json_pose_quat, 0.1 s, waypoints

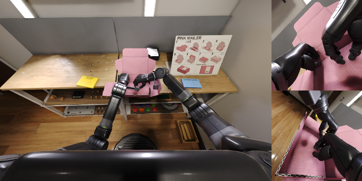R 494 -22 21, 5 19 -98, 22 95 20, 11, tips 15 34 124, 21 60 125, 4 60 125, -12 61 122, -28 63 109. L 541 66 35, 44 -3 -90, -90 5 -44, 12, tips 15 -33 124, 21 -61 125, 4 -60 125, -13 -61 121, -27 -63 109. Base. Head 0 54. Camera 75 -1 587, 56 0 -83, 0 -100 0
{"right": {"position": [0.494, -0.022, 0.021], "rotation": [0.015, 0.114, 0.989, 0.097], "gripper": 0.011, "thumb": [0.015, 0.034, 0.124], "index": [0.021, 0.060, 0.125], "middle": [0.004, 0.060, 0.125], "ring": [-0.012, 0.061, 0.122], "little": [-0.028, 0.063, 0.109]}, "left": {"position": [0.541, 0.066, 0.035], "rotation": [0.153, -0.669, 0.709, -0.165], "gripper": 0.012, "thumb": [0.015, -0.033, 0.124], "index": [0.021, -0.061, 0.125], "middle": [0.004, -0.060, 0.125], "ring": [-0.013, -0.061, 0.121], "little": [-0.027, -0.063, 0.109]}, "base": [0.000, 0.000, 0.000], "head": [-0.002, 0.944]}

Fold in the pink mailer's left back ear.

{"right": {"position": [0.492, -0.023, 0.007], "rotation": [0.012, 0.114, 0.989, 0.096], "gripper": 0.021, "thumb": [0.012, 0.024, 0.126], "index": [0.021, 0.061, 0.125], "little": [-0.028, 0.064, 0.110]}, "left": {"position": [0.543, 0.066, 0.035], "rotation": [0.160, -0.685, 0.693, -0.160], "gripper": 0.014, "thumb": [0.015, -0.031, 0.124], "index": [0.021, -0.063, 0.126], "middle": [0.004, -0.061, 0.125], "ring": [-0.013, -0.063, 0.121], "little": [-0.027, -0.065, 0.109]}, "head": [0.009, 0.943]}
